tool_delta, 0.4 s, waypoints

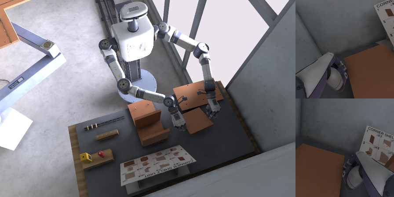R 258 1331 410, 43 86 -29, 19 -40 -90, 0, tips 21 44 80, 16 57 127, 6 44 75, -10 40 66, -23 38 59. L 435 1332 484, -13 86 -50, -45 39 80, 0, tips 21 -44 80, 16 -54 126, 6 -44 74, -10 -40 66, -22 -39 60. Base. Camera 1412, 0 90 43, 100 0 0

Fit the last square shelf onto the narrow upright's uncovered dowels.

R534463431514501501500t500500500i503482494m500500500r500500501l500500500 L534531433487501498500t500500500i502514496m500500500r500500501l500500500
